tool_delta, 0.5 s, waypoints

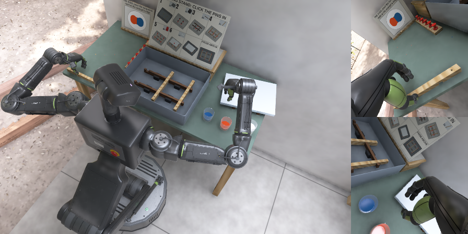R 320 1019 805, 0 100 0, -5 0 100, 29, tips 15 25 124, 23 69 125, 6 68 125, -10 40 66, -21 39 59. L -482 1128 1045, 2 100 6, -48 6 -88, 38, tips 15 -21 124, 23 -73 125, 7 -74 126, -10 -40 66, -21 -39 60. Base. Camera 2002, 5 84 55, 100 -6 0

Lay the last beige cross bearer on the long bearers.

R500500500500500500499t500499500i500500500m500500500r500500500l501500500 L501502554499500499501t500500500i500500500m500500500r500500500l500500500 B500500500
